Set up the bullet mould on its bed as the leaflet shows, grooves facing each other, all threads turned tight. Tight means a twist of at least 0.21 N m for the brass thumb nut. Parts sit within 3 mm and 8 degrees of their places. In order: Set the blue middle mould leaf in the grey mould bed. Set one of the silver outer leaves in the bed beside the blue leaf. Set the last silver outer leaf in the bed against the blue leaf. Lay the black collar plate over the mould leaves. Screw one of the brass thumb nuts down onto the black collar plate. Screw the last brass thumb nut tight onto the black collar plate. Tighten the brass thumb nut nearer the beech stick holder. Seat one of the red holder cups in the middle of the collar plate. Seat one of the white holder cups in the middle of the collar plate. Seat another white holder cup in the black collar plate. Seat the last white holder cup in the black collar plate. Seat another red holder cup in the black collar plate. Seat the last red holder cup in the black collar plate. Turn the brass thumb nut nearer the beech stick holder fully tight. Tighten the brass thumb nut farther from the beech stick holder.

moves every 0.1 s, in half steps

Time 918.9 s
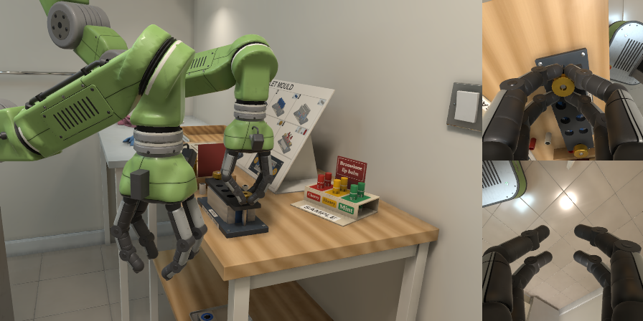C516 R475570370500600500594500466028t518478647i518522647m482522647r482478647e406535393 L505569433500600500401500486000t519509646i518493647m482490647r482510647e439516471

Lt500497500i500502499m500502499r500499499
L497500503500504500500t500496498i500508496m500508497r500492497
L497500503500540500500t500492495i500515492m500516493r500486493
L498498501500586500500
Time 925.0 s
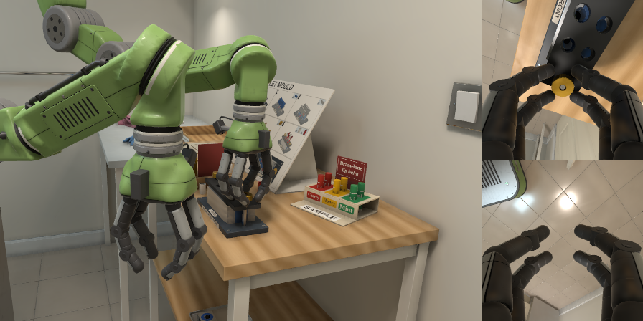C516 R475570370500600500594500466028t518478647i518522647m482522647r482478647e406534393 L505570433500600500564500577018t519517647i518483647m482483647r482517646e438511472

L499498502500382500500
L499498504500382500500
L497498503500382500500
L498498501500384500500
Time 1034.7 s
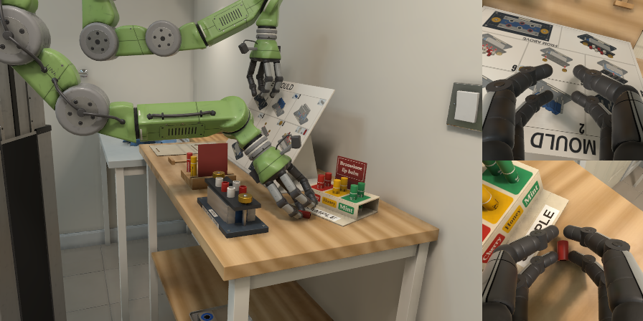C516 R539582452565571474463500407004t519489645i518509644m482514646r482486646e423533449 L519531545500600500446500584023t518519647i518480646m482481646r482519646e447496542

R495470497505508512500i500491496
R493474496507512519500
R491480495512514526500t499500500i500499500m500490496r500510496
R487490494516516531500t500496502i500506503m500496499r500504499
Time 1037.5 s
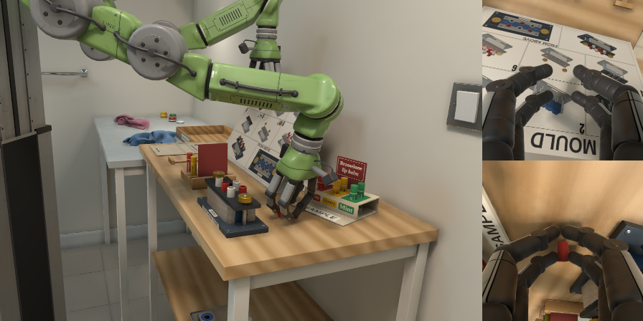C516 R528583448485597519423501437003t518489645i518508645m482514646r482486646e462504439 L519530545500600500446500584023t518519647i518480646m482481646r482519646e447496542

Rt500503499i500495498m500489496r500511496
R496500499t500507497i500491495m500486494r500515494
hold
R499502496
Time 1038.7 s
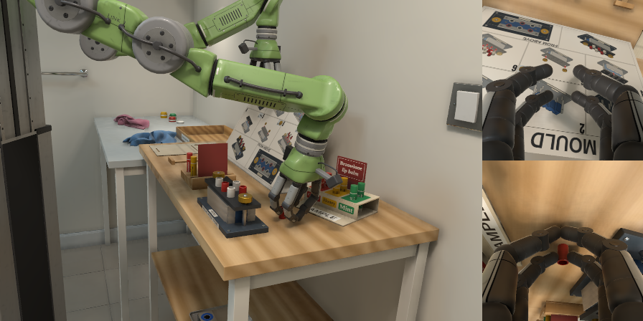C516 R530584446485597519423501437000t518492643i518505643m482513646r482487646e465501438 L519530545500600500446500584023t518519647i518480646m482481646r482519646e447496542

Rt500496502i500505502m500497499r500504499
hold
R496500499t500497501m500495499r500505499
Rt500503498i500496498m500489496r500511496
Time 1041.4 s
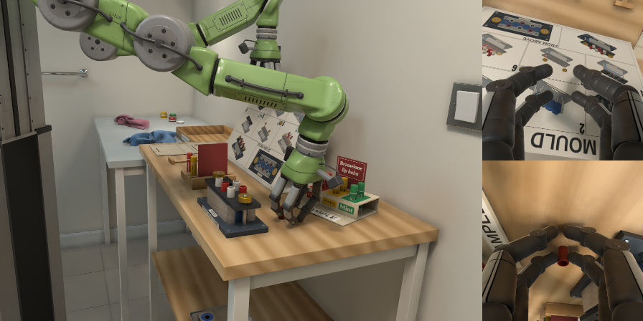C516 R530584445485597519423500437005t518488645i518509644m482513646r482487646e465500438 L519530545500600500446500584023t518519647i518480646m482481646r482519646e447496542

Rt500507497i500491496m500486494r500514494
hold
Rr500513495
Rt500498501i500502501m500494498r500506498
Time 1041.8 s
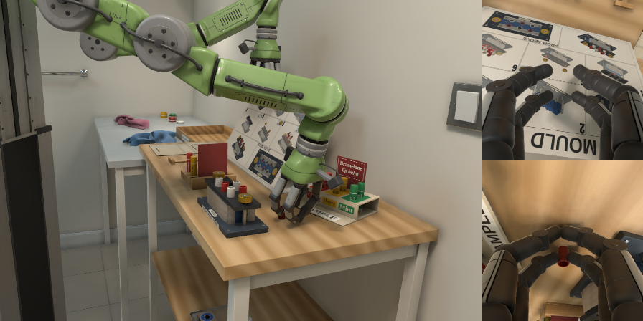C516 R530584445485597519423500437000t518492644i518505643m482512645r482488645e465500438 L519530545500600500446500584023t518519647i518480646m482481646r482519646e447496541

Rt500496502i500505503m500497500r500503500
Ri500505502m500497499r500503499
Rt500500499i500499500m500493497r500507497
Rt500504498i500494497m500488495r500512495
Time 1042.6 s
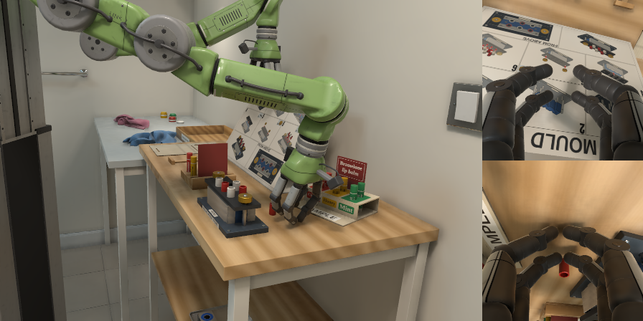C516 R530584445485597519423500437008t518486645i518511644m482511644r482489644e465500438 L519530545500600500446500584023t518519647i518480646m482481646r482519646e447496541

Ri500511502
hold
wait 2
Ri500502500
hold
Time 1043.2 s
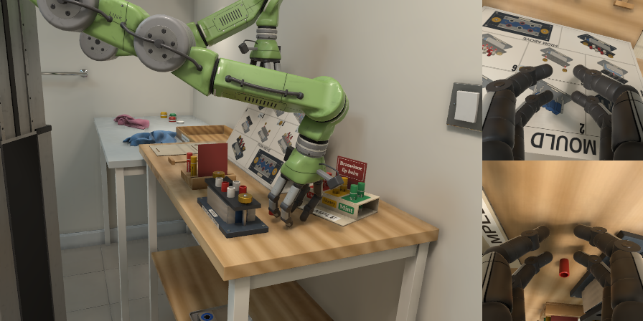C516 R530584445485597519423500437027t518478646i518521646m482521647r482479646e465500438 L519530545500600500446500584023t518519647i518480646m482481646r482519646e447496542

R494492498
R494486498
R496480499i500500501
R496474501i500499500
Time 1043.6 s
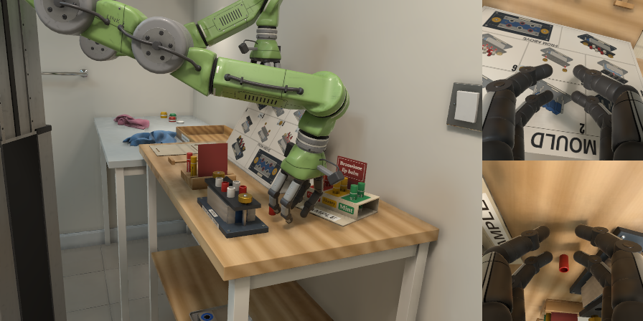C516 R530581445485597519423501437028t518478646i518522647m482521647r482479646e464501438 L519530545500600500446500584023t518519647i518480646m482481646r482519646e447496542

R493474504498508499500i500499500
R492478508495518497500
R488480515489536495500
R485476523486552492500
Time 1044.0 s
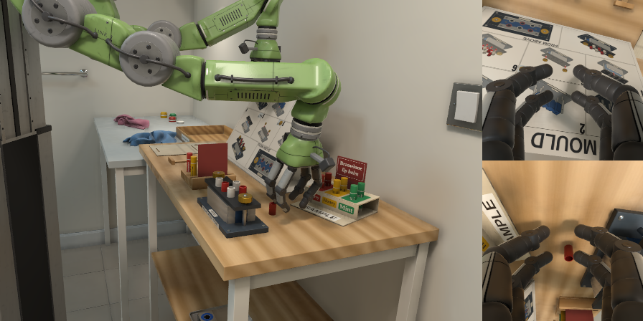C516 R529576448492598516412500453027t518478646i518522647m482521647r482479646e458507439 L519531545500600500446500584023t518519647i518480646m482481646r482519646e447496542

R484478527483562493500
R484480529481566495500
R489486526482560497500
R492496521486548498500
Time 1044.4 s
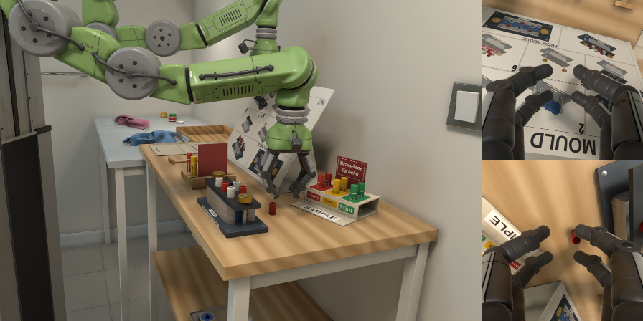C516 R527573453500600505400500492027t518478646i518522647m482521647r482479646e450514445 L519530545500600500446500584023t518519647i518480646m482481646r482519646e447496542

R494506513490532499500
R494516507494518500500
R495512503
R496504499
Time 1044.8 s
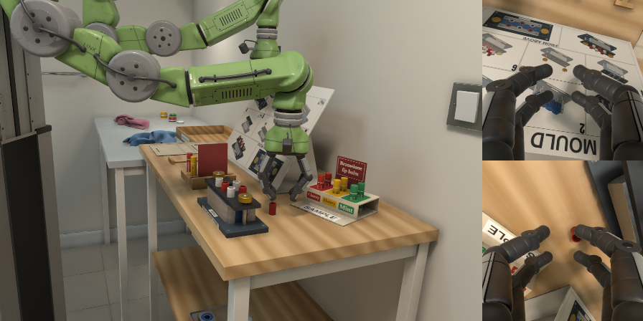C516 R527575455500600500400500509027t518478646i518522647m482521647r482479646e449515447 L519531545500600500446500584023t518519647i518480646m482481646r482519646e447496541

R496500499500500500500
hold
R498498499
R498492501500506500500
R495482503500516500500
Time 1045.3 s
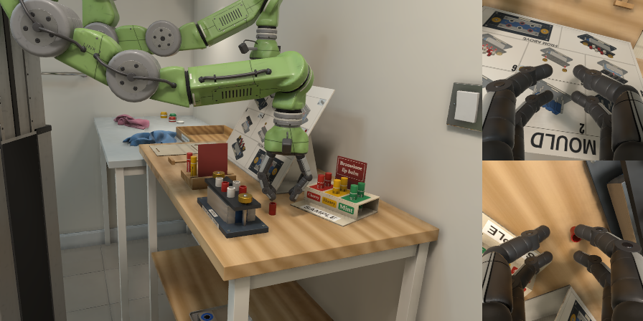C516 R526575455500600500401500511027t518478646i518522647m482521647r482479646e449515447 L519530545500600500446500584023t518519647i518480646m482481646r482519646e447496541

R492480508500534500500
R488484515500552500500
R487492517500556500500
R490500516500550500500
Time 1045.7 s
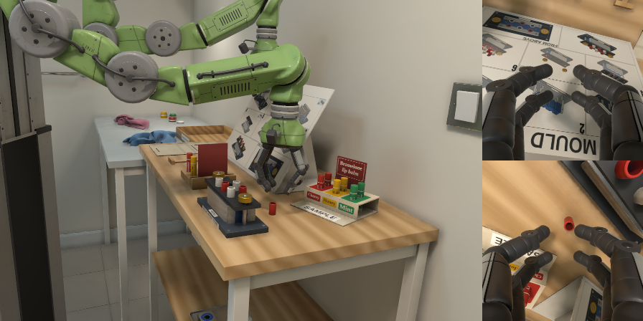C516 R525572458500600500409500542027t518478646i518522647m482521647r482479646e448516448 L519530545500600500446500584023t518519647i518480646m482481646r482519646e447496541

R493512511500534500500
R497518505502518501500
R498516501
R496506499500502500500
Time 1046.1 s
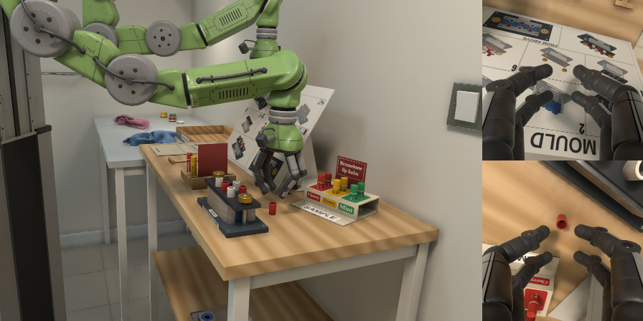C516 R524575459500600500418500557027t518478646i518522647m482521647r482479646e447517449 L519531545500600500446500584023t518519647i518480646m482481646r482519646e447496542

hold
hold
R499508498
R499518498
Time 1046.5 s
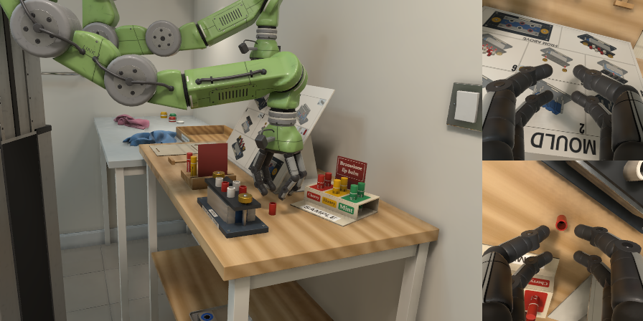C516 R524576459500600500418500557027t518478646i518522647m482521647r482479646e447518449 L519530545500600500446500584023t518519647i518480646m482481646r482519646e447496541

R499522498
R498522499t500502500i500497500m500497500r500502500
R496520499t500507500i500492500m500492500r500508500
R498514499t500504501i500497500m500498500r500502500
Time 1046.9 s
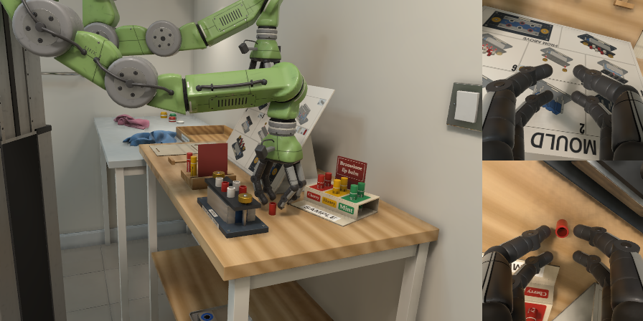C516 R524582459500600500418500557023t518480646i518519647m482519647r482481647e447518449 L519531545500600500446500584023t518519647i518480646m482481646r482519646e447496542

R498506499t500504499i500493498m500493498r500507498
Rt500501500i500498500m500498500r500502500
Rt500505500i500496500m500496500r500504500
Rt500503501i500497501m500497501r500503501
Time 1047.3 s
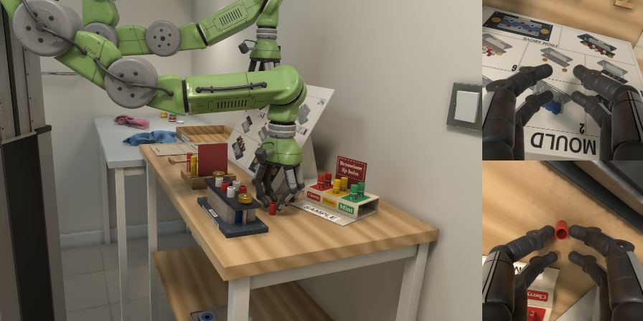C516 R524583459500600500418500557014t518484646i518515646m482515646r482485646e447519449 L519530545500600500446500584023t518519647i518480646m482481646r482519646e447496541

Rt500502500i500496500m500496500r500504500
Rt500504498i500492497m500494498r500506498
R497498497t500509495i500485493m500488494r500512494
R496486499t500513494i500481491m500484492r500516492
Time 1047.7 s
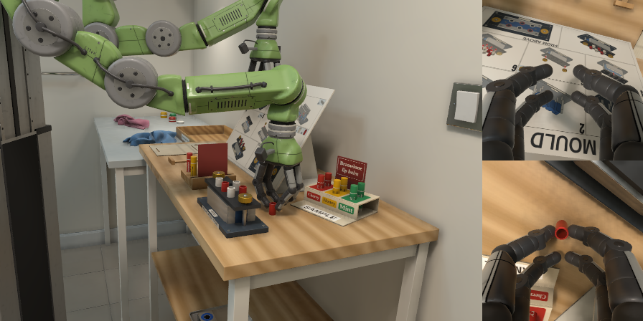C516 R524582459500600500418500557012t518485647i518513647m482510645r482490645e447519449 L519530545500600500446500584023t518519647i518480646m482481646r482519646e447496542

R492470500
R476450504498498501500t500514495i500481492m500488495r500512495
R459434507495498503500
R443428512493496504500
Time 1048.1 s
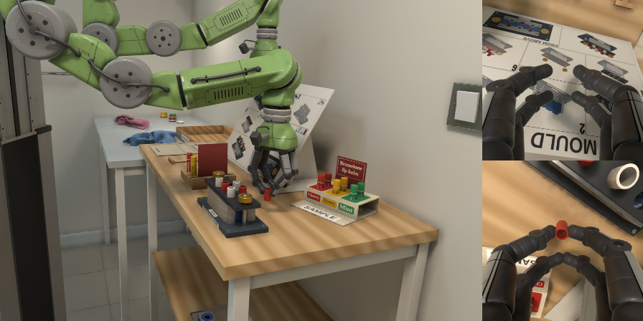C516 R520573460499600498418501557010t518487646i518513646m482506644r482494644e444519449 L519531545500600500446500584023t518519647i518480646m482481646r482519646e447496542

R434432513492496506500t500513494i500481491
R434450513492496508500
R441472513492496506500i500482492m500490495r500510495
R447500511494496507500
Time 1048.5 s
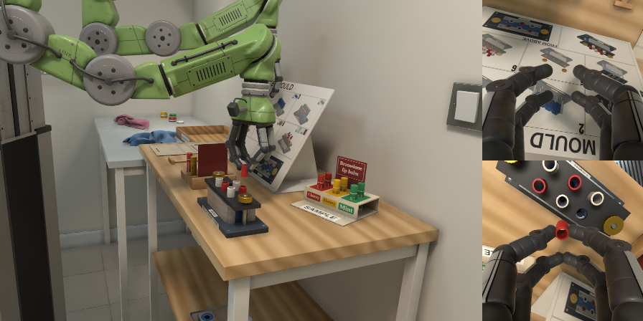C516 R506562463497600492416501554010t518487646i518513646m482506644r482494644e435518451 L519530545500600500446500584023t518519647i518480646m482481646r482519646e447496542

R457518507494498507500
R472524505
R487524503
R494514498
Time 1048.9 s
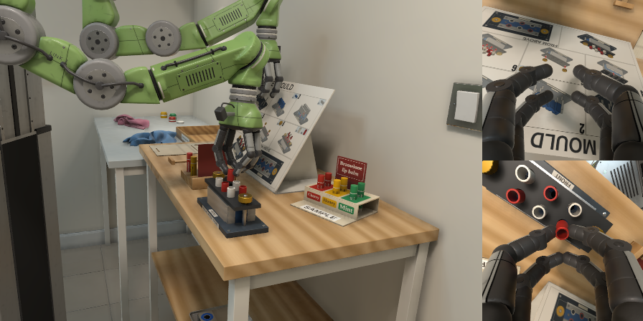C516 R500567464494599490415500553010t518487646i518513646m482506644r482494644e431521452 L519530545500600500446500584023t518519647i518480646m482481646r482519646e447496541

hold
hold
hold
R498502499
R498504501
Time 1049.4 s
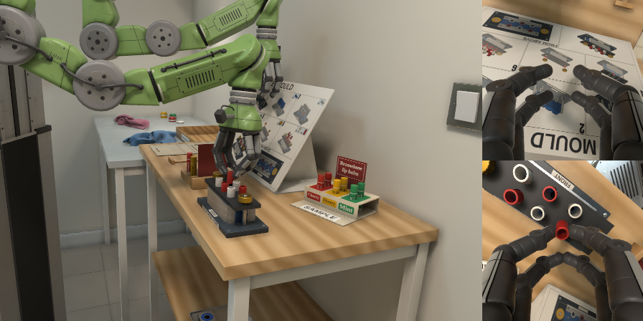C516 R500567464494599490415500553010t518487646i518513646m482506644r482494644e431521452 L519530545500600500446500584023t518519647i518480646m482481646r482519646e447496542

R498504499
hold
R500500500
R499500502
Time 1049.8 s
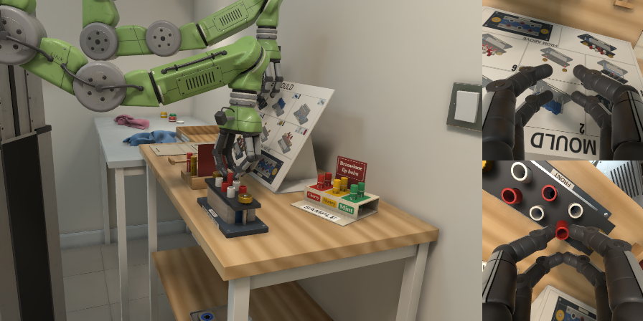C516 R500568464494599490415500553010t518487646i518513646m482506644r482494644e431521452 L519530545500600500446500584023t518519647i518480646m482481646r482519646e447496541

R498502501
hold
R497500497505498497500
R497500497510500494500
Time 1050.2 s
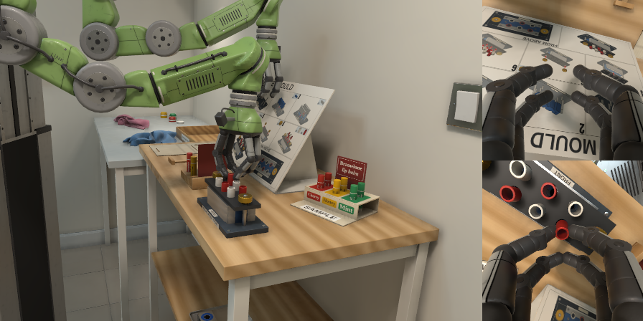C516 R500569465494599491415500553010t518487646i518513646m482506644r482494644e430522451 L519531545500600500446500584023t518519647i518480646m482481646r482519646e447496542

R495500495510500492500
R496498493510500492500
hold
hold
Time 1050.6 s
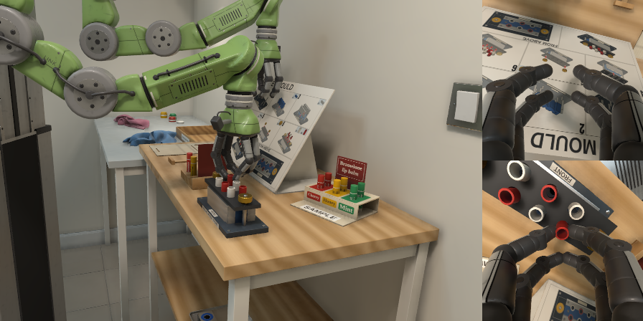C516 R500569464499600498415500553010t518487646i518513646m482506644r482494644e427524449 L519530545500600500446500584023t518519647i518480646m482481646r482519646e447496542

hold
R498502499
R496504499t500509496i500486494m500492496r500508496
R496502499t500503499i500495498m500497499r500503499
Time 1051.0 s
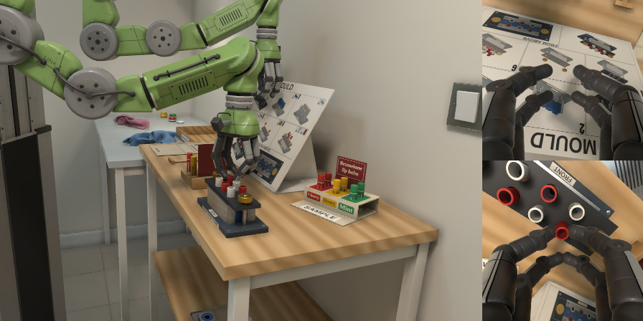C516 R500569464499600498415500553010t518487646i518513646m482506644r482494644e427525449 L519531545500600500446500584023t518519647i518480646m482481646r482519646e447496542

R496502499t500499500i500501500m500501500r500499500
Rt500499500i500501500m500501500r500499500
Rt500498500i500502500m500502500r500498500
Rt500498500i500502500m500502500r500498500
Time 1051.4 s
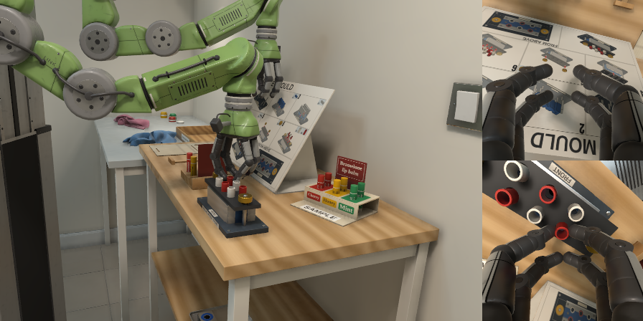C516 R500570464499600498415500553014t518485647i518515647m482508644r482492644e427525449 L519530545500600500446500584023t518519647i518480646m482481646r482519646e447496541

R498496499t500495500i500505500m500507501r500493501
R498482499t500496500i500504500m500509502r500491502
R498470499500498500500t500498500m500509502r500491502
R493468502500486500500
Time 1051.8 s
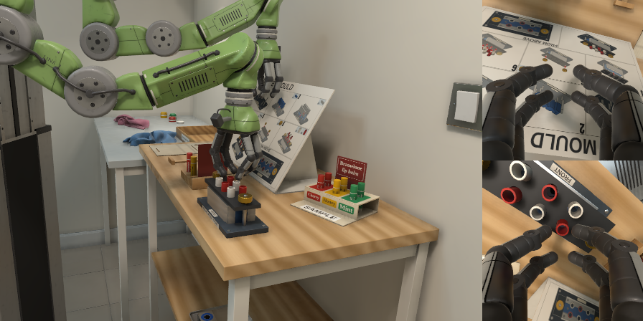C516 R500567464499600498415500553022t518480647i518519647m482514645r482486645e428523449 L519531545500600500446500584023t518519647i518480646m482481646r482519646e447496541

R486472507502468501500t500498500i500502500m500506501r500494501
R478482511502448501500t500493500i500507500m500509500r500491500
R473494516502430501500m500508500r500492500
R468504518502418499500m500506500r500494500
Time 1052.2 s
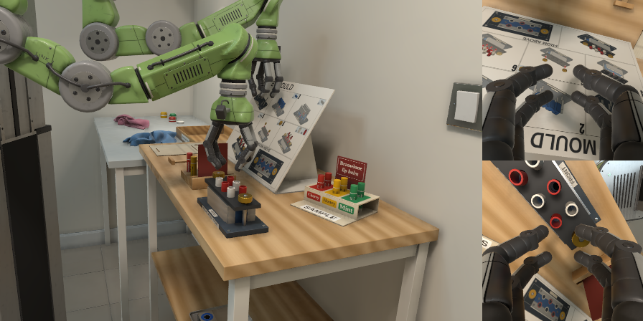C516 R496563467499600498402500519032t518475647i518524647m482524646r482476646e424521450 L519530545500600500446500584023t518519647i518480646m482481646r482519646e447496542

R468508518502412499500
R469512516502414501500
R471512515502422501500
R476514512500438500500
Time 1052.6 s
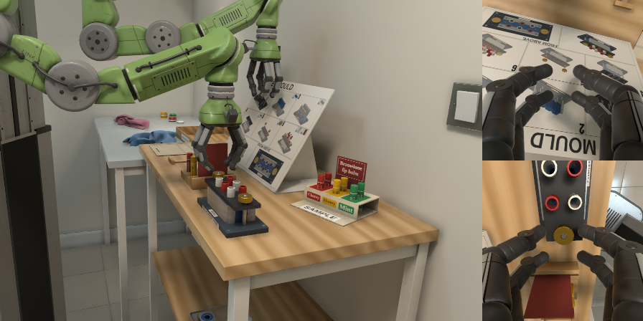C516 R490565471500600500410500457036t518474647i518526647m482526646r482474646e418521449 L519530545500600500446500584023t518519647i518480646m482481646r482519646e447496541

R483514510500452500500
R488520507502470501500
R493522502502486501500
R496514499
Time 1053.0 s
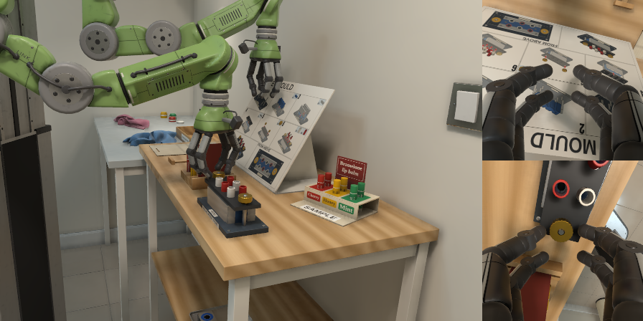C516 R488569472500600500423500436036t518474647i518526647m482526646r482474646e416523449 L519530545500600500446500584023t518519647i518480646m482481646r482519646e447496541

hold
hold
R498500499t500503500i500497500m500498500r500502500
Rt500505500i500495500m500495500r500504500
Rt500505500
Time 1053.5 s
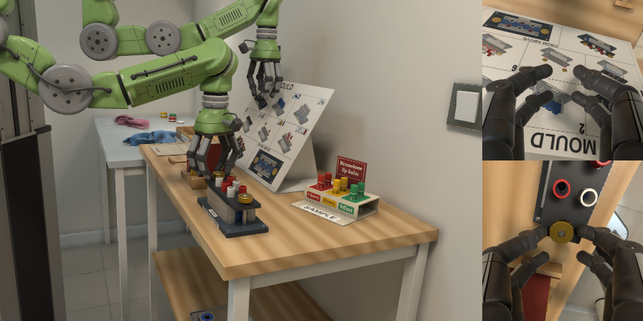C516 R488570472500600500423500436034t518475647i518525647m482526646r482474646e415523449 L519530545500600500446500584023t518519647i518480646m482481646r482519646e447496541

Rt500505500i500495500m500496500r500504500
Rt500505500i500495500m500496500r500504500
Rt500505500i500495500m500496500r500504500
Rt500500499i500495500m500496500r500504500
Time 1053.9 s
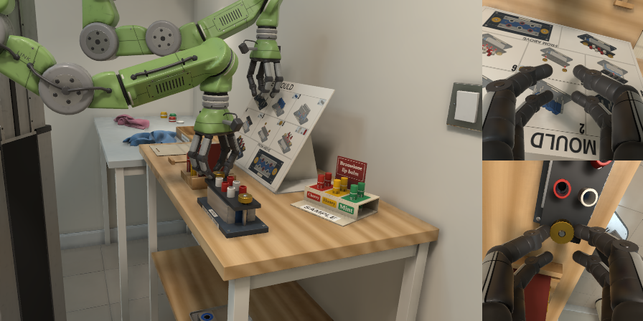C516 R488570472500600500423500436023t518480647i518520647m482520646r482480646e415523449 L519531545500600500446500584023t518519647i518480646m482481646r482519646e447496541

Rt500499499i500500499m500496500r500504500
Ri500500499m500496500r500504500
Rm500496500r500504500
R500498500m500496500r500504500
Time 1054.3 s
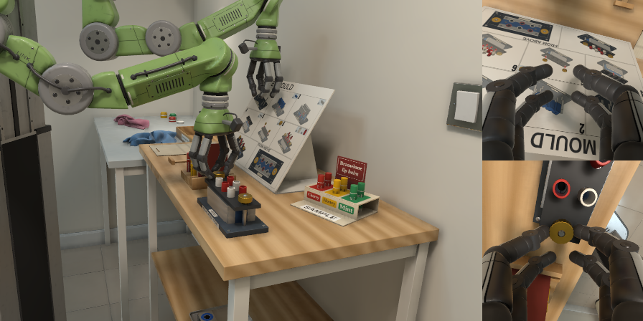C516 R488570472500600500423500436025t518479646i518520646m482515646r482484646e415523449 L519530545500600500446500584023t518519647i518480646m482481646r482519646e447496541

Rm500496500r500504500
Rm500495500r500504500
Rt500499500i500500501m500495500r500504500
Ri500500501m500495500r500504500
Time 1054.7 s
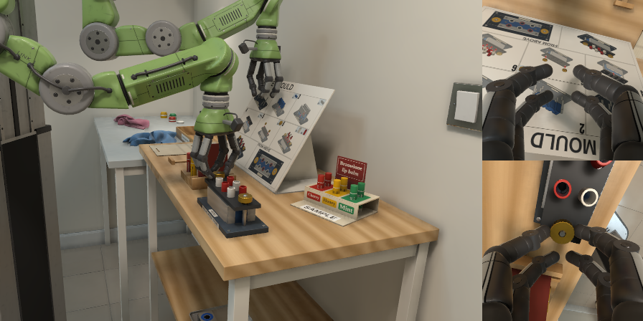C516 R488570472500600500423500436025t518479646i518520647m482511646r482488646e416523449 L519530545500600500446500584023t518519647i518480646m482481646r482519646e447496541

Ri500499500m500495500r500504500
Ri500499499m500495500r500505500
Rr500505500
Rt500504499i500491497m500494497r500506497
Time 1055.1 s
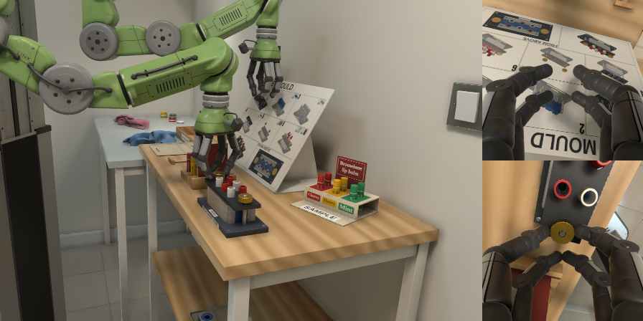C516 R488570472500600500423500436026t518478646i518521647m482506647r482492647e416523449 L519530545500600500446500584023t518519647i518480646m482481646r482519646e447496541

Rt500515495i500476491m500479488r500520489
Rt500524489i500464481m500467477r500532478
Rt500525488i500462478m500465474r500535475
Rt500526487i500462478m500464474r500535475
hold
R498498499t500525488m500465475
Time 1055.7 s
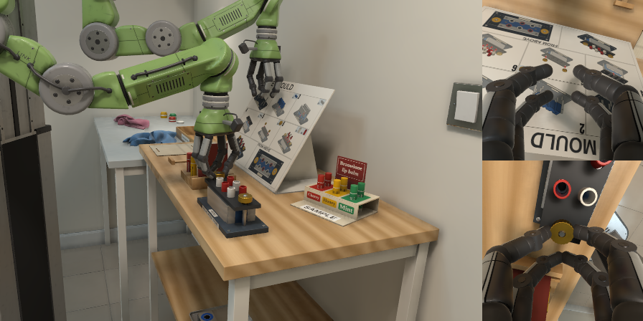C516 R488570472500600500423500436019t518482645i518517646m482504645r482494645e416523449 L519530545500600500446500584023t518519647i518480646m482481646r482519646e447496541

R498498499500502500500
R501498502500520500500
R503498503500540500500
R505498503498550499500
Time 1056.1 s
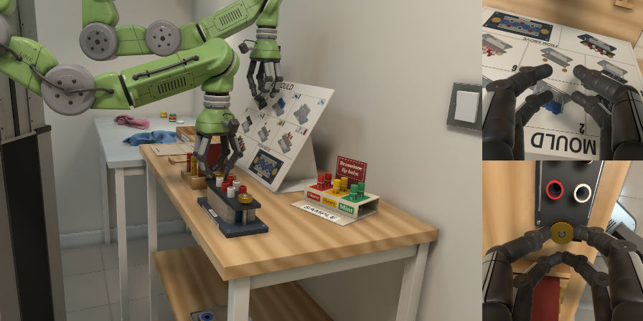C516 R488570473500600500412500452019t518482645i518517646m482504645r482494645e416523449 L519530545500600500446500584023t518519647i518480646m482481646r482519646e447496541

R505498503498552499500
R506498502501552498500
R506498502501546498500
R502498501500528500500
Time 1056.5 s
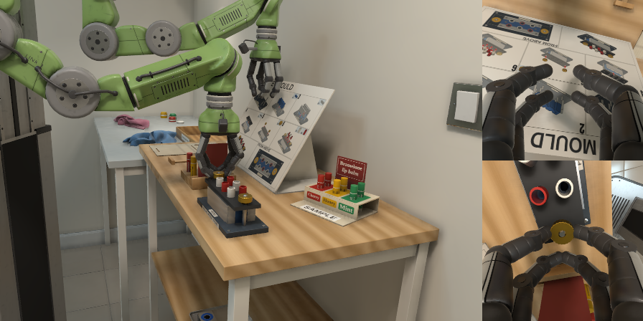C516 R490570473500600500401500486019t518482645i518517646m482504645r482494645e418525450 L519530545500600500446500584023t518519647i518480646m482481646r482519646e447496541

R500498500500510500500
hold
hold
R500498500500518500500
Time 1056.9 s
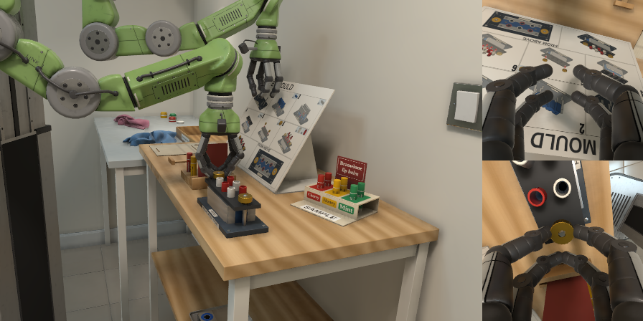C516 R490570473500600500401500488019t518482645i518517646m482504645r482494645e418525450 L519530545500600500446500584023t518519647i518480646m482481646r482519646e447496541

R504498499500532500500
R502498499500524500500
hold
R498498499
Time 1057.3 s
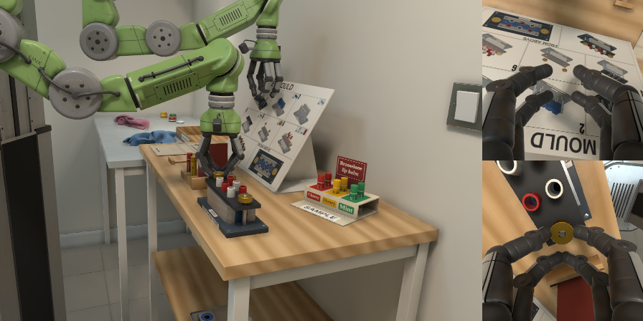C516 R491570473500600500400500503019t518482645i518517646m482504645r482494645e419525450 L519530545500600500446500584023t518519647i518480646m482481646r482519646e447496541

hold
hold
R504498499500536500500
R509496498501566498500
R507496498501550498500
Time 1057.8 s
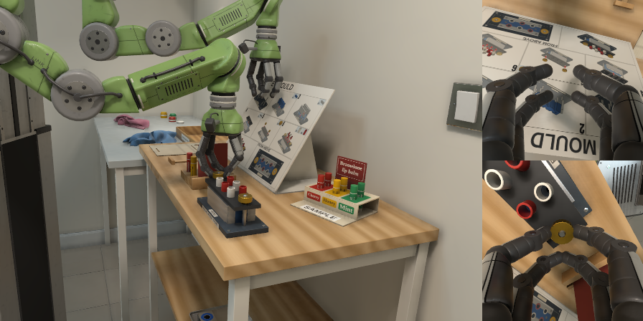C516 R492570473500600500404500527019t518482645i518517646m482504645r482494645e420526450 L519530545500600500446500584023t518519647i518480646m482481646r482519646e447496541

R502496499500520500500
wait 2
Rt500513495i500479491m500481489r500519490
Rt500499500i500499500m500499500r500501500
Ri500501500m500501500r500499500
